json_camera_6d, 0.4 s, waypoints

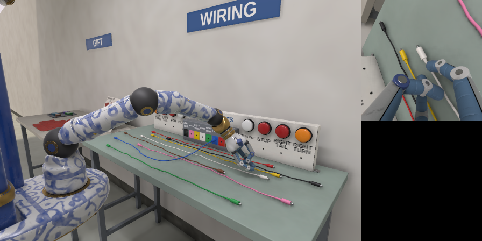R 296 182 892, 61 78 -12, -66 59 47, 24, tips 0 26 111, 15 8 147, -15 8 146. Base. Camera 426, -1 -98 -22
{"arm": {"position": [0.296, 0.182, 0.892], "rotation": [-0.437, 0.209, -0.875, -0.659, 0.587, 0.470], "gripper": 0.024, "thumb": [0.000, 0.026, 0.111], "index": [0.015, 0.008, 0.147], "middle": [-0.015, 0.008, 0.146]}, "base": [0.000, 0.000, 0.000]}

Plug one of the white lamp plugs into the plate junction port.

{"arm": {"position": [0.320, 0.211, 0.889], "rotation": [-0.458, 0.201, -0.866, -0.649, 0.589, 0.481], "gripper": 0.024, "thumb": [0.000, 0.025, 0.111], "index": [0.015, 0.009, 0.147], "middle": [-0.015, 0.008, 0.146]}, "base": [0.000, 0.000, 0.000]}
